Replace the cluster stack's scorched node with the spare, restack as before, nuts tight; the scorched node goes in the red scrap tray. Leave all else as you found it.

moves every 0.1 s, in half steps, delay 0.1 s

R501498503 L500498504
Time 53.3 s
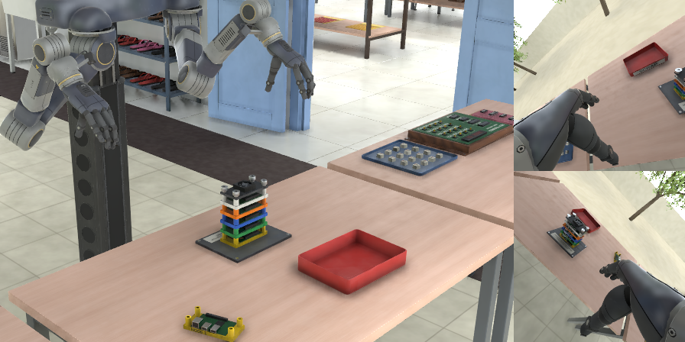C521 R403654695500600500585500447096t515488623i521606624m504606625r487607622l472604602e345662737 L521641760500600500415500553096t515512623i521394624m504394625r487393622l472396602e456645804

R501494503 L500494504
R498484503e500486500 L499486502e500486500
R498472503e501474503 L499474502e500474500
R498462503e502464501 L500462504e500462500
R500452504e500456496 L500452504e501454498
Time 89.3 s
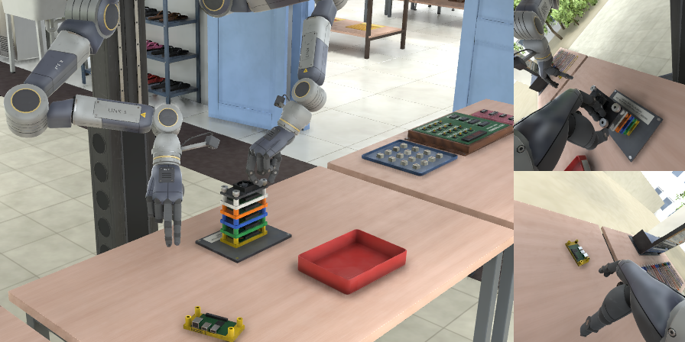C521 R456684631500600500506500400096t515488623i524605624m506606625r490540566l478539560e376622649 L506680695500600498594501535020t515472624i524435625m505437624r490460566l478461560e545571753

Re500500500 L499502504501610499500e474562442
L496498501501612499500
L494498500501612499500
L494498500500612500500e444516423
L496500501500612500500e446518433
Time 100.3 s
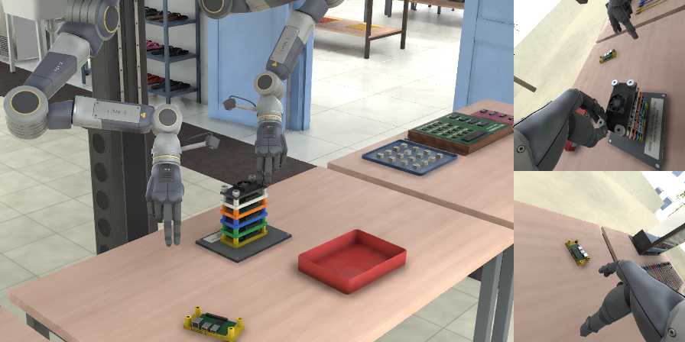C521 R455683631500600500506500400096t515488623i524605624m506606625r490540566l478539560e376624648 L505680695500600499492501600009t515466624i524443625m506442625r490459557l478458551e544569752

L501500501500400500500t501492498i499504499r500499499
L501498501501390499500t501490498r500498499e481590457
L501500501501388499500t501489497i499505498m500504498e467582443
L501500501500388497500t500488496i498506498m500505498
L500500503500394497500e458572454
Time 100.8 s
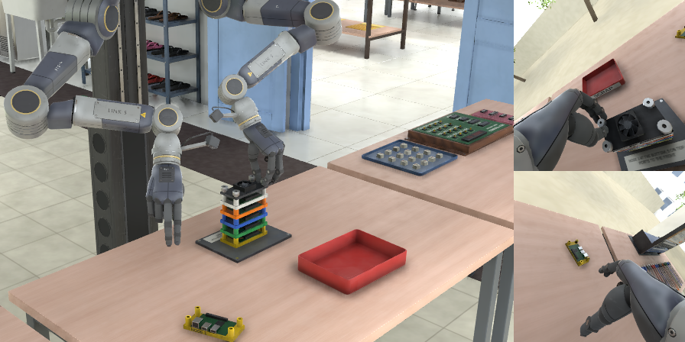C521 R455683631500600500506500400096t515488623i524605624m506606625r490540566l478539560e376623648 L505680695499600500413499549009t515467624i524443625m506442625r490457556l478458551e542591746

L501500504501410499500e462544458
L501498504501434499500i499506498
L501494504500466500500
L501494504t501490497
L501494504t500493498i499504498m500504498
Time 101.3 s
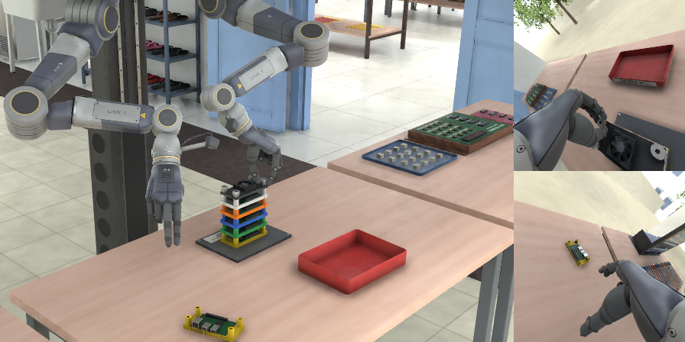C521 R455684631500600500506500400096t515488623i524605624m506606625r490540566l478539560e376624648 L505680695500600500400500490009t514466624i524443625m506442625r490457556l478458551e534603738

L500494503t500492498
L500494503t500490497i499505498
Lt500492498i499504499m500503499
hold
Lt501492498
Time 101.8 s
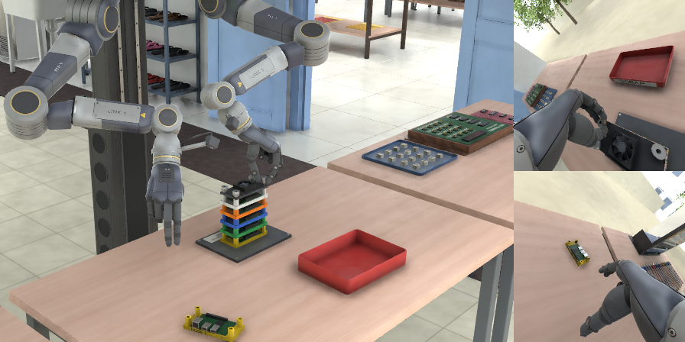C521 R455683631500600500506500400096t515488623i524605624m506606625r490540566l478539560e376624648 L505679695500600500400500491009t514467624i524443625m506442625r490457556l478458551e535603738

Rt500506501i500490501m500493500 L501492504e501486496
Rt500512501i500485501m500488500 L503476506500504500500e506480500
R503496509t500512501i500487500m500488500 L507464510499514499500e517472512
R510492524t500512500i500489500m500488500 L517466523499532499500e529462530
R521486544500502500500t500512500i500488500m500488500 L528476537500556500500e544448557
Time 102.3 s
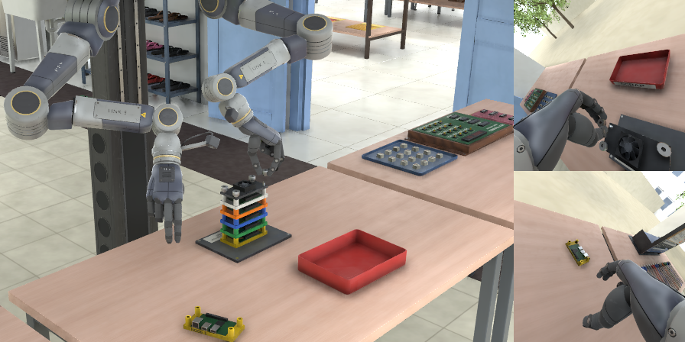C521 R456683632500600500506500400076t515500624i524590625m506594625r490540566l478539560e376624648 L506673696500600499400500499009t514466624i524443625m507441625r490457556l478458551e536599739

R532478567500504500500t500513500i500488500m500488500 L537494550500578500500t501491498m499505498e554430584
R540472581500504500500t500512500i500488500m500488500 L542514554500592500500t501490497e550426603
R543470590499506501500t500511500i500488500m500488500 L539534554500598500500t501489496i499506498m500506497e544440619
R543472590t500510500i500489500m500488500 L533548549500600500500t501489496
R543472590500504500500t500509500i500495500m500490500e592532520 L528558540500602500500e516496643
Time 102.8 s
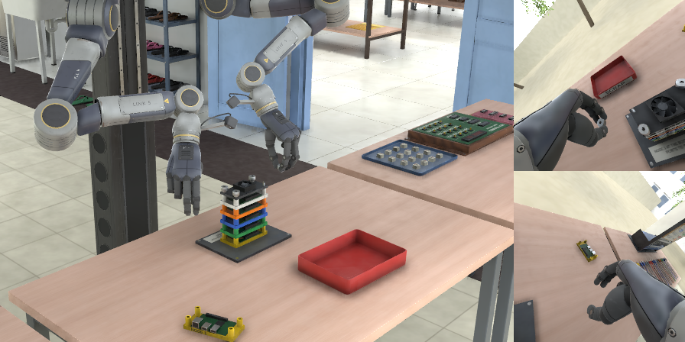C521 R466677652500600500502500400038t515519624i524570626m506574625r490540566l478539560e390631649 L517677709500600500429500571008t515466624i524443625m506442625r490457556l478458551e549582763

R540476584501504499500t500508500i500497500m500495500e602500499 L525560534500596500500e507508619
R534482573500504500500t500504500m500497500e614442459 L521552530499582501500e499500568
R529486558500504500500t500501500i500498500e618412452 L518546524500570500500e498504538
R526490553t500505499i500497499m500496499r500500499l501500499e609420475 L517546520500568500500e497522534
R527494560501502501500t500501500i500500499m500499500r499500500e602440499 L521556524500580500500e495544535
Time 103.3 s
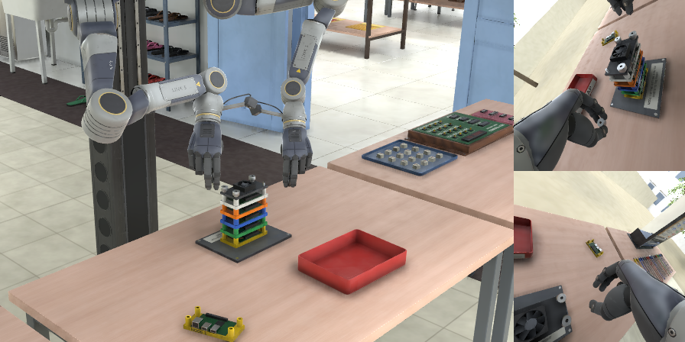C521 R475672670500600499498499400023t515527625i524565626m506566626r490540566l478539560e419624645 L522690717500600500496500600008t514466624i524443625m507442625r490457556l478458551e551581787

R527498563501504501500i500501500e592456517 L524564533500594500500e494562525
R522508551e568472521 L524568539500598500500e491574503
R512516533m500501500e542480515 L517564529499596501500e487584484
R503524514e523488506 L508558517500586500500e482588473
R499524501501500499500e510492502 L503550509503570500500e482576462
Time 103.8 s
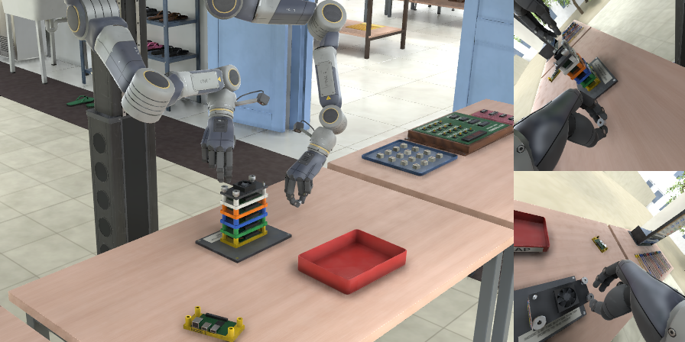C521 R482674685499600499496499400022t515528624i524565625m506565625r490540566l479539559e441613648 L529709726501600499578500563008t514466624i524443625m507442625r490457556l478458551e548598791

R496514499 L499536504503550500500e485554462
L496524501500532500500e488536473
L497510503500516500500e493520484
L499502501
Lt501490497i499504498m499505498
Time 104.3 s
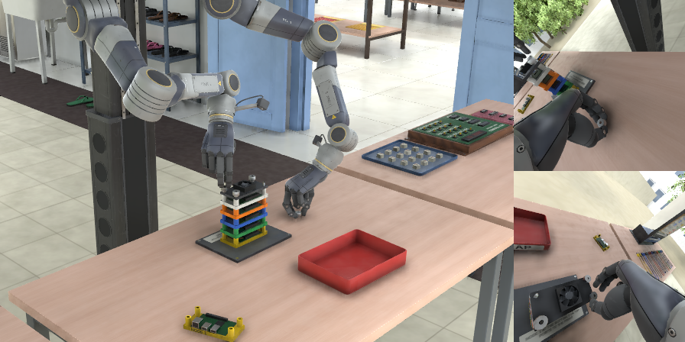C521 R482676684500600500496500400022t515528624i524565625m506565625r490540566l479539559e442612649 L530717726500600500595500532009t514466624i524444625m507442625r490457556l478458551e545611784

Lt501492498i499504499m499504499
Lt501491498
Lt501489497i498505498m500505498
R499500499 Lm500506497
R499500496
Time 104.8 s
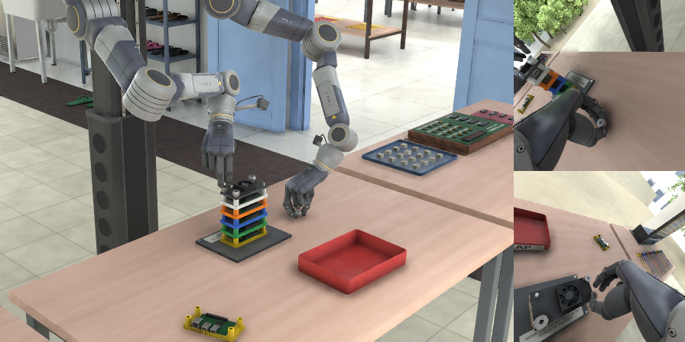C521 R482676684500600500496500400022t515528624i524565625m506565625r490540566l479539559e442612649 L530717726500600500595500532009t514466624i524443625m506442625r490457556l478458551e545612784

hold
L497500500i499506498m500505498
hold
hold
R497504503 Lt500495498i499503499m500502499
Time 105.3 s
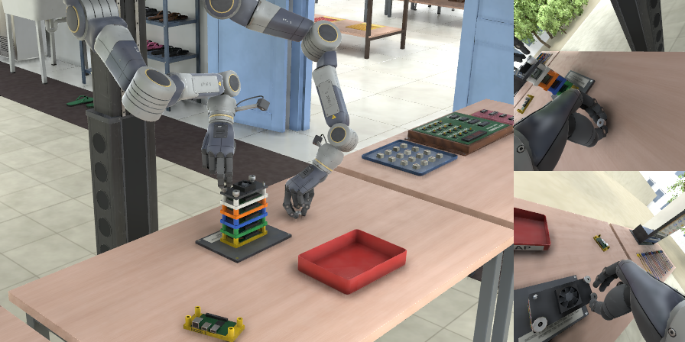C521 R482676684500600500496500400022t515528624i524565625m506565625r490540566l479539559e442612648 L530717726500600500595500533008t515466624i524443625m506442625r490457556l478458551e545611784

R496514504 L497500500500498500500t500501500i500499500m500500499
R494518503 Lt500502500i500498500m500499500
R496516501 Lt500503500i500497500m500497500
R497510500 Lt500504500i500496500m500496500
L500498500t500504500i500496500
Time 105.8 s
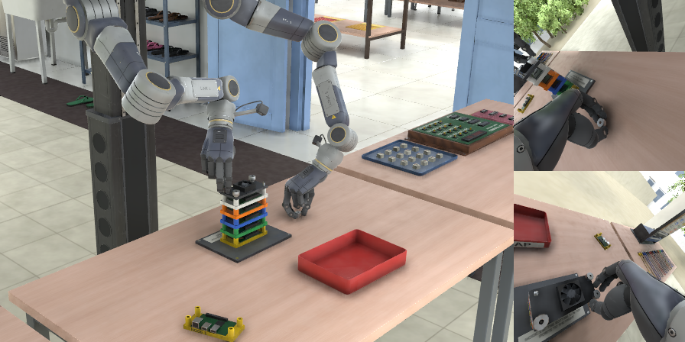C521 R481680684500600500496500400022t515528624i524565625m506565625r490540566l479539559e441614649 L530717726500600500594500533013t514468624i524440625m506439625r490457556l478458551e545612784

L500486500t500504500m500498500
L497470500
L494448500t500500501i500498500m500498500r500502503l501502502
L493428498500502500500r500501503l500501503
L489416497r500502506l500502505
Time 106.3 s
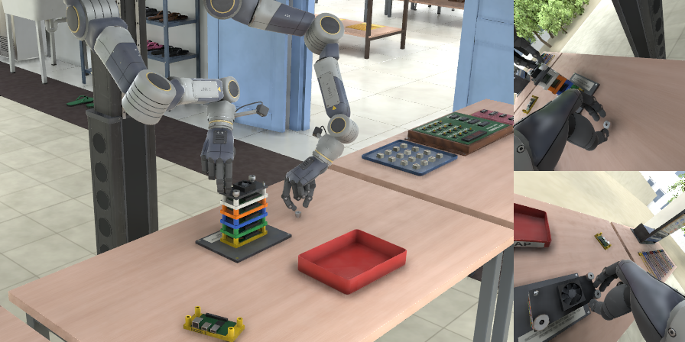C521 R481680684500600500496500400022t515528624i524565625m506565625r490540566l479539559e441614649 L530708726500600500594500533021t514472624i524436625m506436625r490458558l479459552e546607786

L486412494500500500500t501500500r500501504l500501504
L486418494l500500502
L487430496r500500502l501500502
L489448497r500500502
L492466497r500500502l500500502
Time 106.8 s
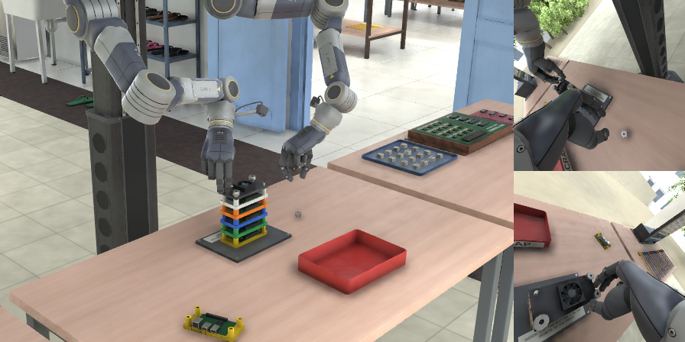C521 R481680684500600500496500400022t515528624i524565625m506565625r490540566l479539559e441614649 L527687725500600500594500533022t515472624i524435625m506435625r490459563l479461557e550590790

L494480497r500500502l500500502
hold
Lr500501501
Lr500501501
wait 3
L497498497
L496498496
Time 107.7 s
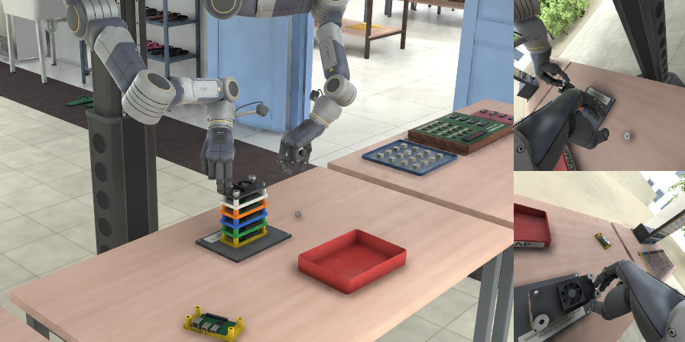C521 R481680684500600500496500400022t515528624i524565625m506565625r490540566l479539559e441614649 L526684725500600500594500533022t515472624i524435625m506435625r490460566l478461560e550587791

hold
hold
hold
Rt500505500i500495500m500495500
R499498501
R499498501499498499500t500505500i500495500m500495500
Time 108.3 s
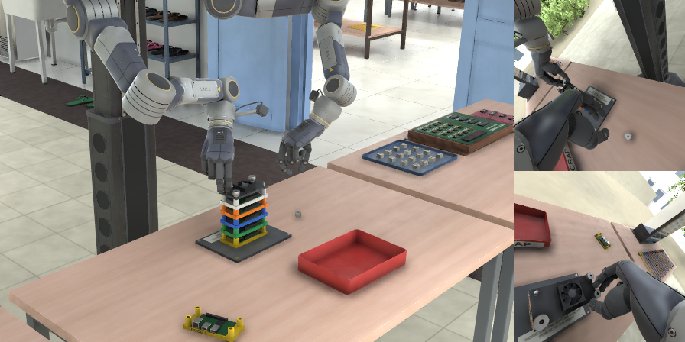C521 R481680684500600500496500400017t515531625i524563625m506563625r490540566l479539559e441614649 L526684724500600500594500533022t515472624i524435625m506435625r490460566l478461560e550587790

R497498500499496499500t500505500i500495500m500495500
R497500500500496500500t500500499i500495500m500499500
R497500500500496500500t500502499i500499500m500498499
R497500500500490500500t501509498i499498499m500496498r500501499
R497500500501478499500t501516496i499495498m500493497r501500497l500500497
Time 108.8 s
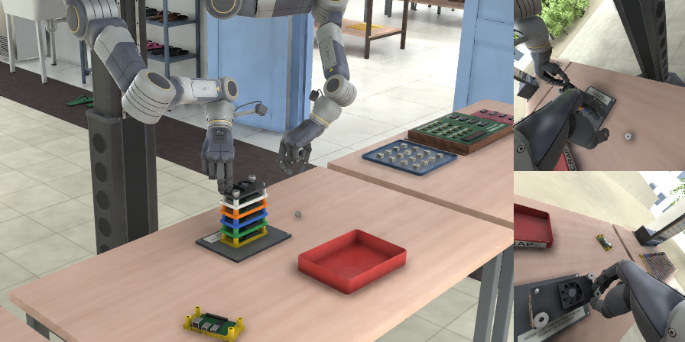C521 R481680684500600499500499400012t515532624i524558626m506560626r490540566l479539559e441614649 L526684724500600500594500533022t515472624i524435625m506435625r490460566l478461560e550587790

R500498500501444499500t501517495i499493498m500493497l501500497e492454472
R499498499500408500500r500500497
R499498499499392499500i498495498m500492497r500500497l501501497e471408450
R499498499499388499500t500517494i498495498m499491496r500500497e462396453
R499498499500388500500r500500497l500500498
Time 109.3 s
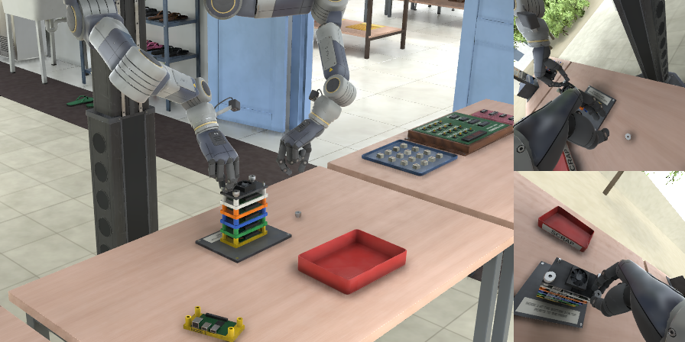C521 R481680685500600500558500418008t516534625i524556625m506559625r490540562l479539556e437600641 L526684724500600500594500533022t515472624i524435625m506435625r490460566l478461560e550587790

R500500497500388500500t500518493r500500497l500500498e421424459
R500498497500386500500l500500498
R500498497500386497500
R503498497500386497500t498517494m501493497r499501499l500501499
R503498497500388500500
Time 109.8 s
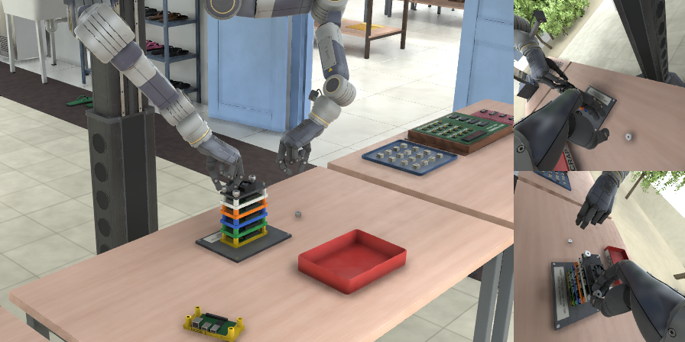C521 R481680685500600500598500521008t517535624i523556625m505558625r491540558l479540552e423577633 L526684724500600500594500533022t515472624i524435625m506435625r490460566l478461560e550587790

R504498499500388500500
R504498499500386500500r500501499l500501499e539492515
R504498501501386499500e538522510
R506498503501388499500e528554503
R504498501500388500500t497517494i499495498r500502499e537568509
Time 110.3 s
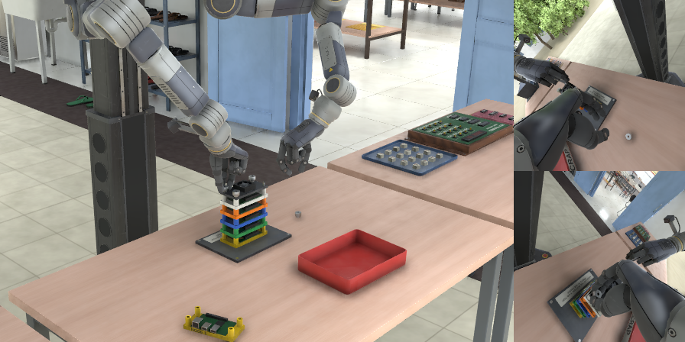C521 R481680684500600500528500596008t517534624i523556625m507559625r490541557l478542551e431570636 L526684724500600500594500533022t515472624i524435625m506435625r490460566l478461560e550587790

R504498501499388499500e553566521
R504498504499388499500
R504500504500388500500
R503500506500386500500
R503498506500386500500e567520555 Le500504497
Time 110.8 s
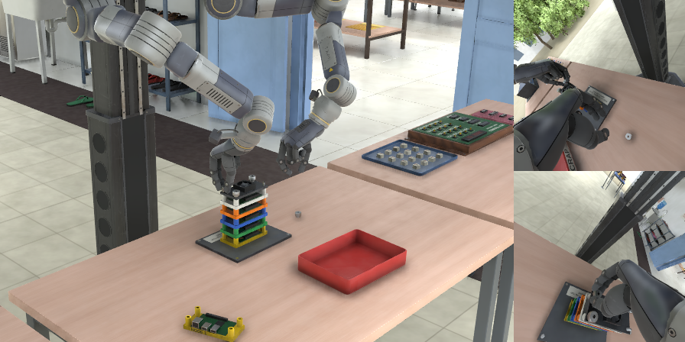C521 R481680684500600500438500579008t516535624i523557625m507560626r490543556l478542551e445582643 L526684724500600500594500533022t515472624i524435625m506435625r490460566l478461560e550587790

R501498507500388500500
R500500506500388500500
R498500507500386500500e543496547 Le500504497
R498500507499388499500e528500534 Le500506497
R497500506499392499500
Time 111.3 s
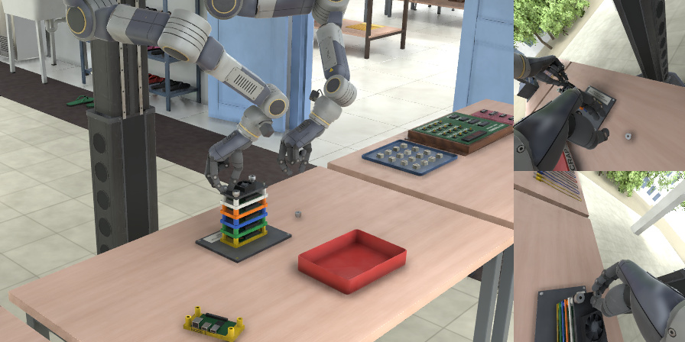C521 R482680684500600500404500474008t515535624i523557625m507560626r490543556l478542551e460582657 L526684724500600500594500533022t515472624i524435625m506435625r490460566l478461560e550587791

R496500504500402500500e518490521
R496500504500438500500
R496500504500478500500
hold
Ri499496498m499491496
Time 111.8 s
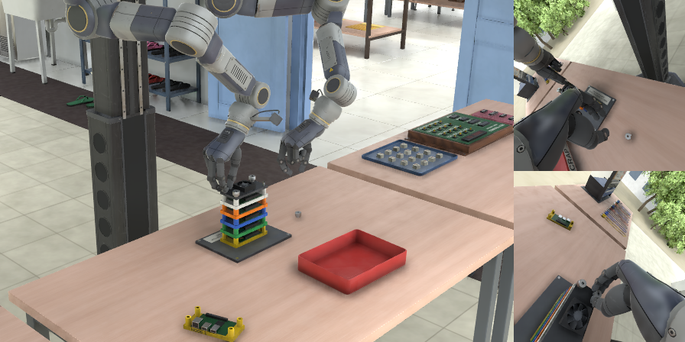C521 R482680684500600499434500425008t515535624i523556625m507560626r490543556l478542551e464580661 L526684724500600500594500533022t515472624i524435625m506435625r490460566l478461560e550587791

Rt498513496i500497499m499493497
Rt499504499i500499500m500498499
R494500503500504500500t500499500i500501500m501501500
R494500503501510499500t500498500i499502500m501502500
R496500501501522499500t500497500i499503500m500503500
R497500503501558499500t500497500i500504500m500504500
R499500501500594500500t500496500i500506500m500504500r500498504l500499504
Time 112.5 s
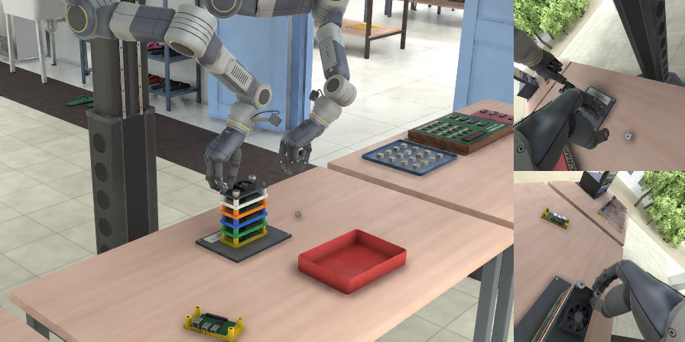C521 R481680684500600500428500431014t516531625i523559625m507562626r490543556l478542551e463581660 L526684724500600500594500533022t515472624i524435625m506435625r490460566l478461560e550587791

R499500499500610500500t500498500m500502500r500499504l500499503
R497500500501612499500r500498507l501498506
R497500500501610499500l500500503
R497498500501610499500r500499505l500500503
R497498500501612499500r500500502l500500502
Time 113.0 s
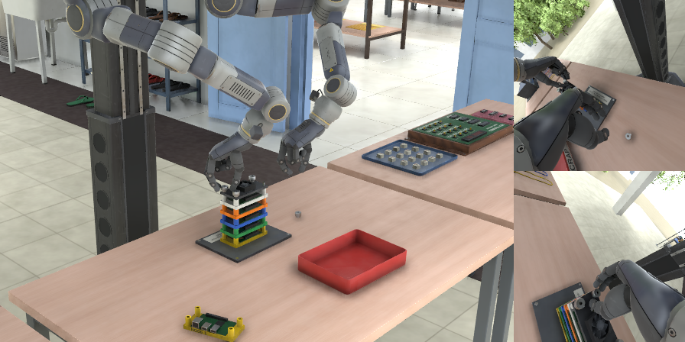C521 R481680684500600499403500522022t515528625i523565625m507565626r490540563l478540557e454588650 L526684724500600500594500533022t515472624i524435625m506435625r490460566l478461560e550587791

R496500499500612500500r500500502
R497500500500610500500
R496498501501610499500l501500501
R496498501501612499500
R497500500500612500500l500499501
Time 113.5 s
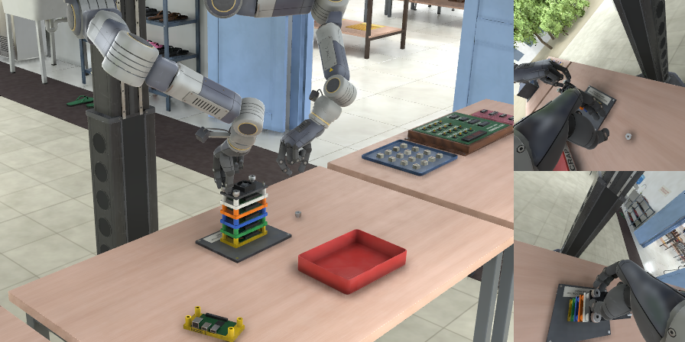C521 R482680684500600500472500596022t515528625i523565625m507565626r490540566l479540559e431590636 L526684724500600500594500533022t515472624i524435625m506435625r490460566l478461560e550587791

R497500500500608500500
R497498500500602497500
R501498499500574497500
R507498496500542497500m498498499
R504502499500524500500
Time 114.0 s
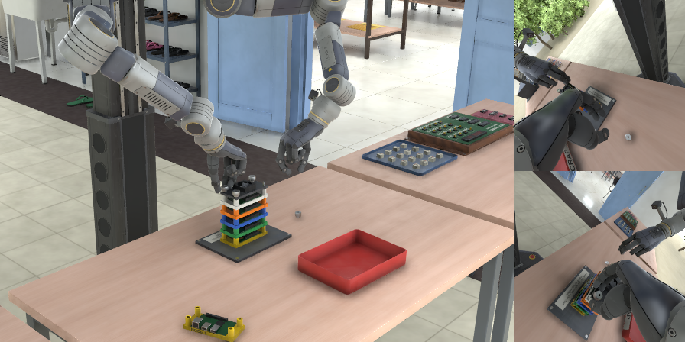C521 R480680685500600500557500582022t515528625i523565625m508565626r490540566l478539560e415581631 L526684724500600500594500533022t515472624i524435625m506435625r490460566l478461560e550587791

R501502501500520500500
R497500503499520501500
R497500503497520500500m500503501
R499500504499520499500m500503501
R499500501500520500500
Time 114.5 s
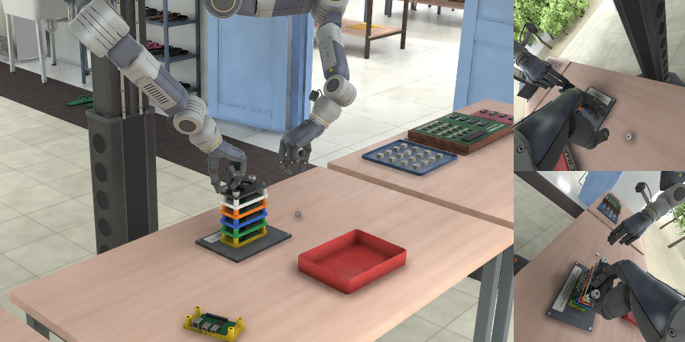C521 R481680684500600500576500565021t515528625i523565625m506564625r490540566l478539560e422572633 L526684724500600500594500533022t515472624i524435625m506435625r490460566l478461560e550587791

R499500501500520500500m500503501
R500500503500520500500e528484515
R500500503500524500500e511496506
R500500500500542500500e508506503
R500500500500562500500i501501501e507518499
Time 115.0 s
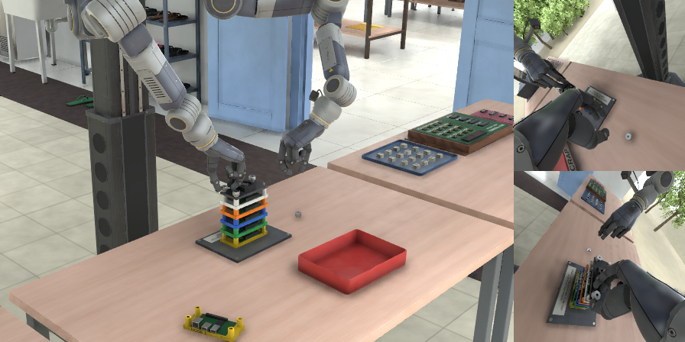C521 R482680685500600500588499548021t515528625i523564625m506565625r490540566l478539560e429567636 L526684724500600500595500533022t515472624i524435625m506435625r490460566l478461560e550587791

R497500500500576500500i501502501m501500500e492546489
R496500501500592500500m500499500
R496502501500604500500m500499500
R497500503500610500500e535604516
R499500499499614501500e545608529
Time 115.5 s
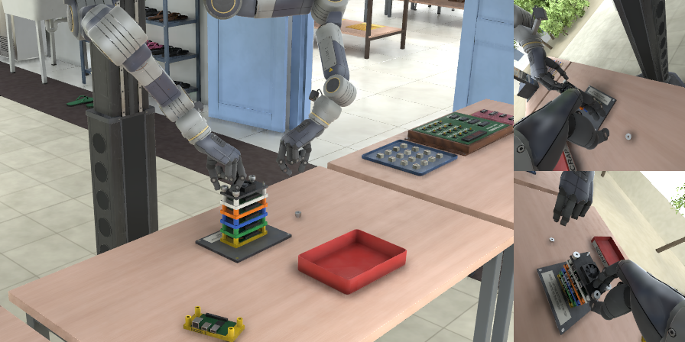C521 R482680685501600501596499474022t515528625i524566626m506566625r490540566l478539560e430581635 L526684724500600500594500533022t515472624i524435625m506435625r490460566l478461560e550587791

R499504496500616500500e545608540
R499504499500614500500e543596547
R500500500500612500500e540578550
R499498501500602500500
R497498503500564500500
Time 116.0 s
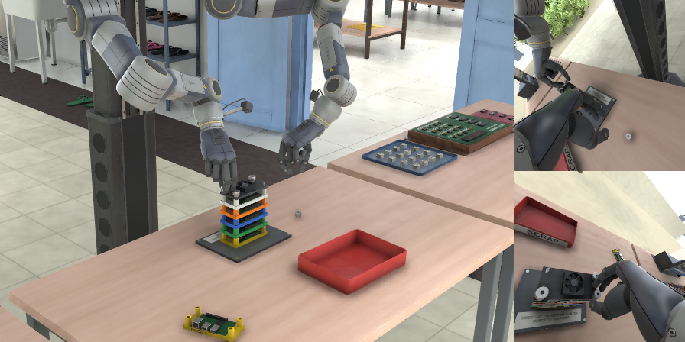C521 R481680684500600500524500403022t515528625i524565626m506565625r490540566l478539560e441607645 L526684724500600500594500533022t515472624i524435625m506435625r490460566l478461560e550587791

hold
hold
hold
R499500499t500506500i500494500m500495500
R499500499499498499500
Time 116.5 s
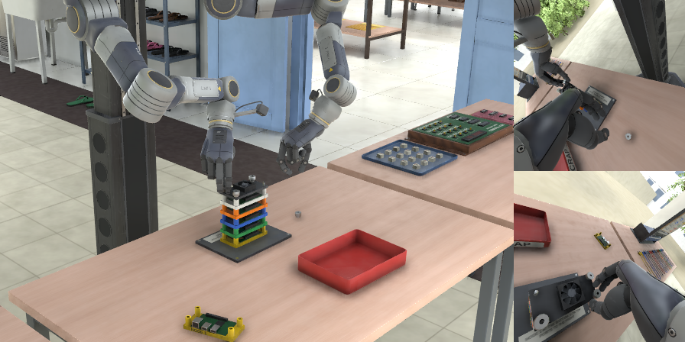C521 R481680685500600500496500400022t515528625i524566626m506565625r490540566l478539560e442613649 L526684724500600500594500533022t515472624i524435625m506435625r490460566l478461560e550587791

R499500499499496499500t500506500i500493500m500495500e503490497
Rt500501500i499493500m500495500
R497498500500496500500i499493499m500495499
R497500500500494500500t500504499i500497499m500499499
R497500500500490500500t500510497i499497498m500498498r500500499l501500499
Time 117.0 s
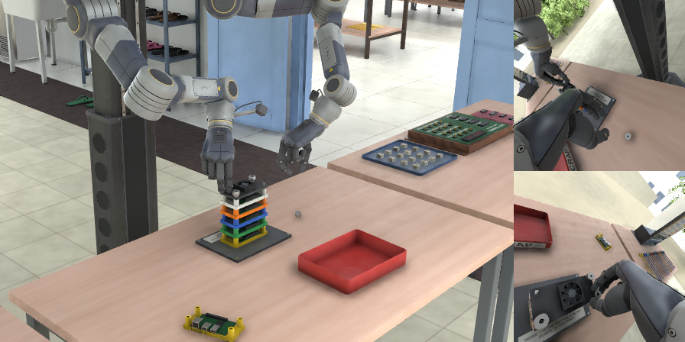C521 R482680684500600499498499400012t515532625i524557626m506559626r490540566l478539560e442612649 L526684724500600500594500533022t515472624i524435625m506435625r490460566l478461560e550587791

R496500501500480500500t501515496i499495498m500496498r500500497l501500497
R497498500500444500500t501515496i499494498m500495498e489460474
R499498499500408500500t501515496i498493498m500494498r500500497l501500497e481426457
R497498497500390500500t500512496i498495498r500500497l501501497e470406451
R497498497500386500500t500514495i499495498r500500497e461396454
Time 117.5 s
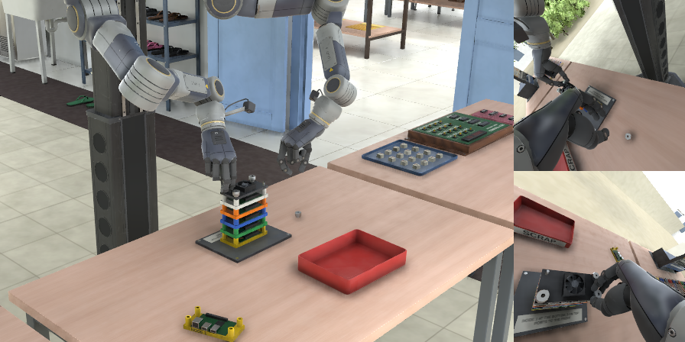C521 R482680685500600500539500408008t516534625i524555625m506559625r490540563l479539557e440603644 L526684724500600500594500533022t515472624i524435625m506435625r490460566l478461560e550587791

R497500497500388500500t500515495r500500497l500500498e433418454
R497498497500388500500t499515495r500500497l500500498e399446453
R499498499500388497500l500500498
R500498497500390497500r500501498l500501498
R500498497499390499500
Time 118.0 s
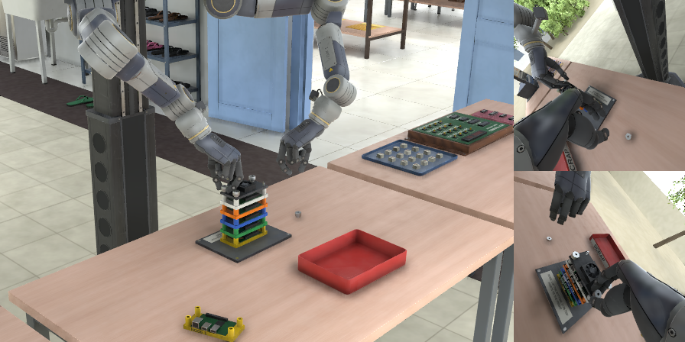C521 R481680685500600500599500489008t517534625i524555625m506558625r491540558l479540553e423583633 L526684724500600500594500533022t515472624i524435625m506435625r490460566l478461560e550587791

R501498499500388500500
R503498497500386500500t497514495m499494497r499501499l500501499
R503498497500386500500e542482518
R503498500501386499500e541516513
R503498500501386499500m500495498r500502499l500501500e530550505
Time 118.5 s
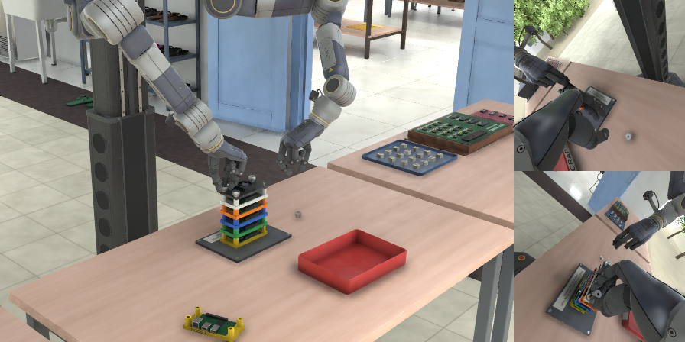C521 R481680685500600500567500574008t517534625i524555625m506558625r490541557l479541551e429568636 L526684724500600500594500533022t515472624i524435625m506435625r490460566l478461560e550587791

R503498500499386499500e530572505
R503498500497388500500e553560521
R504498501497388500500e573542535
R503498503499386501500e576534546 Le500504497
R503498503500386500500
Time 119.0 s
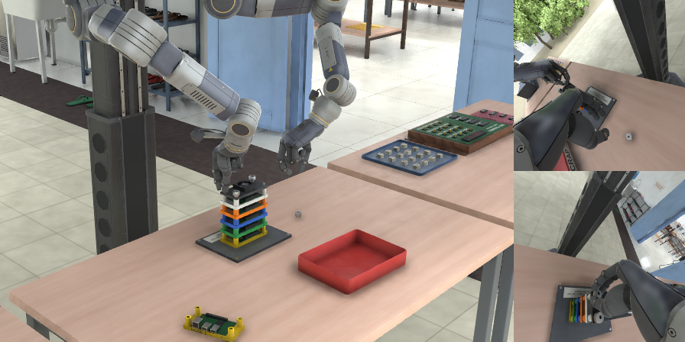C521 R481680684501600500458500591008t516534624i524555625m506559625r490543556l478542551e441581640 L526684724500600500594500533022t515472624i524435625m506435625r490460566l478461560e550587791

R501498504500388500500
R500498506499388499500t497513496m500492497
R500498506499386499500e552506550 Le500504497
R499498504499386501500
R499500504499386501500
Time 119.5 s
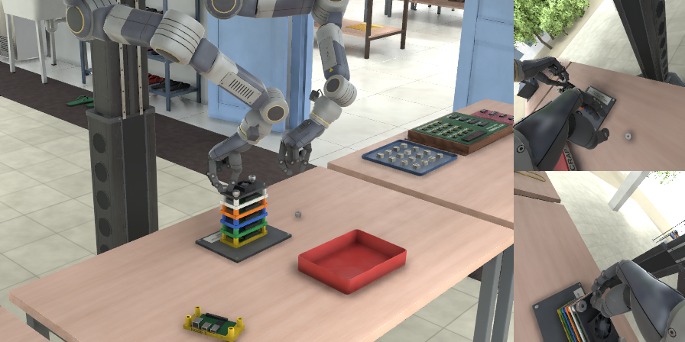C521 R481680684501600500400501507008t515534624i524555625m506559626r490543556l478542551e458583654 L526684724500600500594500533022t515472624i524435625m506435625r490460566l478461560e550588791

R499500504500390500500e524494527
R499498504500398500500
R496498504500434500500
hold
R496500504500496500500
